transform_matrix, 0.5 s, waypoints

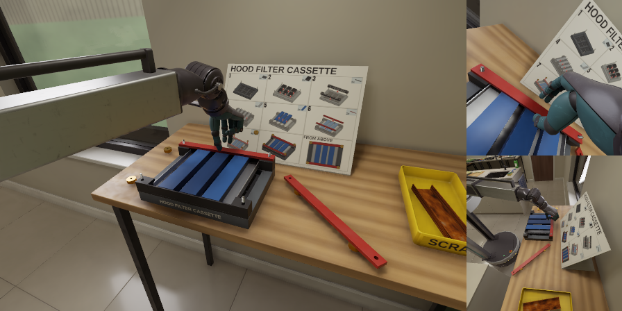R 817 -391 91, -3 3 -100, 96 -29 -4, 34, tips 15 23 122, 23 72 123, 7 72 123, -8 31 76, -18 32 69. Base. Camera 173 -515 425, 85 13 -50, 12 -99 -6
matrix: 0.292 0.956 -0.028 0.817 0.956 -0.292 0.030 -0.391 0.021 -0.035 -0.999 0.091; gripper: 0.034; thumb: 0.015 0.023 0.122; index: 0.023 0.072 0.123; middle: 0.007 0.072 0.123; ring: -0.008 0.031 0.076; little: -0.018 0.032 0.069
base: 0.000 0.000 0.000

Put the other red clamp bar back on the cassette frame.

matrix: 0.459 0.888 0.007 0.774 0.888 -0.459 0.012 -0.446 0.014 0.000 -1.000 0.113; gripper: 0.036; thumb: 0.015 0.022 0.122; index: 0.023 0.073 0.123; middle: 0.007 0.073 0.123; ring: -0.008 0.031 0.077; little: -0.018 0.033 0.070
